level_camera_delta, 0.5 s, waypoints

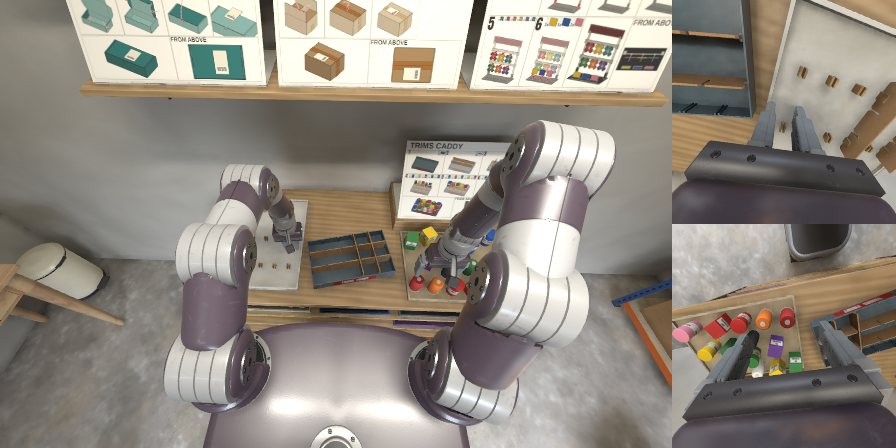R 288 707 318, 0 100 0, -100 0 4, 94. L -163 845 482, 0 100 1, -100 0 -6, 26. Base. Camera 1754, 0 82 57, 100 0 0

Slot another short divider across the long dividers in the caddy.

R499500500500500500500 L319501513499511500500
